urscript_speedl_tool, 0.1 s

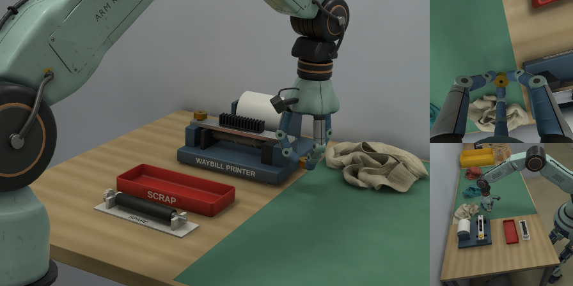R 179 449 1184, -1 100 -1, -24 1 97, 21, tips 0 -18 147, 16 9 146, -17 9 146. Base. Camera 519, 1 34 94, 100 -4 0

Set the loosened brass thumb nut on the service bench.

speedl(in_tool([-0.019, -0.062, 0.101, 0.02, 0.00, 1.86]), a=5)
rq_move(244)
set_thumb([0.000, 0.000, 0.000])
set_index([0.000, 0.000, 0.000])
set_middle([0.000, 0.000, 0.000])
set_base([0.000, 0.000, 0.00])
